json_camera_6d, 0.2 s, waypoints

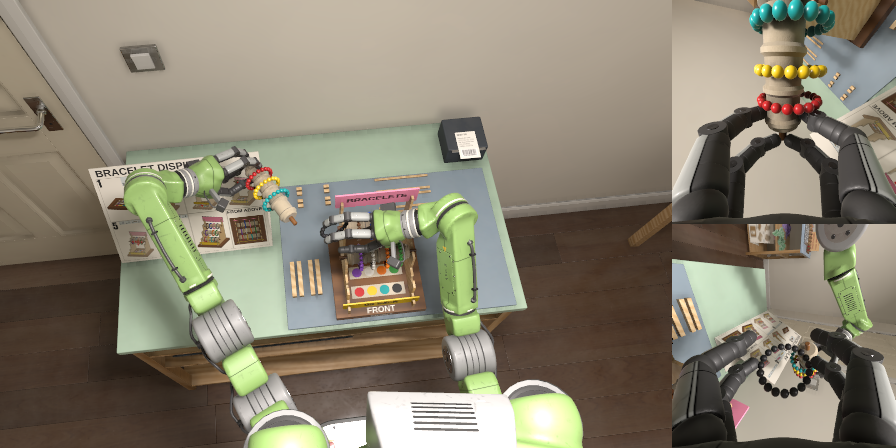R 2 28 1207, -93 17 33, -36 -30 -88, 60, tips 18 -38 146, 18 38 146, -18 40 147, -18 -40 147. L -197 -126 1258, 68 -26 68, -42 62 66, 29, tips 19 21 147, 18 -24 146, -18 -10 144, -18 8 144. Base. Camera 1474, 1 -42 -91
{"right": {"position": [0.002, 0.028, 1.207], "rotation": [0.051, 0.937, -0.346, -0.364, -0.305, -0.880], "gripper": 0.060, "thumb": [0.018, -0.038, 0.146], "index": [0.018, 0.038, 0.146], "middle": [-0.018, 0.040, 0.147], "ring": [-0.018, -0.040, 0.147]}, "left": {"position": [-0.197, -0.126, 1.258], "rotation": [0.597, 0.737, -0.317, -0.421, 0.624, 0.658], "gripper": 0.029, "thumb": [0.019, 0.021, 0.147], "index": [0.018, -0.024, 0.146], "middle": [-0.018, -0.010, 0.144], "ring": [-0.018, 0.008, 0.144]}, "base": [0.000, 0.000, 0.000]}

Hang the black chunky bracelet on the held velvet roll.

{"right": {"position": [-0.045, 0.033, 1.194], "rotation": [0.147, 0.956, -0.252, -0.398, -0.176, -0.900], "gripper": 0.060, "thumb": [0.018, -0.038, 0.146], "index": [0.018, 0.038, 0.146], "middle": [-0.018, 0.024, 0.145], "ring": [-0.018, -0.024, 0.145]}, "left": {"position": [-0.197, -0.126, 1.258], "rotation": [0.596, 0.736, -0.320, -0.420, 0.626, 0.657], "gripper": 0.014, "thumb": [0.019, -0.004, 0.136], "index": [0.017, 0.007, 0.133], "middle": [-0.019, 0.004, 0.137], "ring": [-0.019, -0.005, 0.137]}, "base": [0.000, 0.000, 0.000]}
